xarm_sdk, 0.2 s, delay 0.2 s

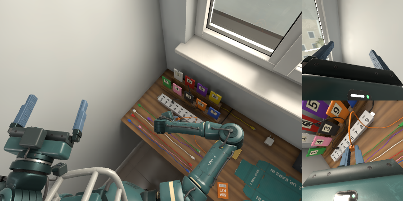R 439 -291 175, 36 -42 -83, -93 -15 -32, 15. L 323 -1 801, 97 -20 -11, 22 95 21, 110. Base. Camera 120 -249 1142, 43 8 -90, -13 -98 -15
right.set_servo_cartesian([438.7, -290.7, 175.2, -158.8, -26.5, -90.7])
right.set_gripper_position(114)
left.set_servo_cartesian([322.5, -0.7, 801.0, 117.6, 76.3, 105.5])
left.set_gripper_position(850)
base.move(0.0, 0.0, 0.0)

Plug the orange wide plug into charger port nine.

right.set_servo_cartesian([402.0, -367.0, 142.8, -166.6, -47.9, -69.4])
right.set_gripper_position(1)
left.set_servo_cartesian([322.5, -0.9, 802.2, 117.6, 76.3, 105.5])
base.move(0.2, 0.0, 0.0)
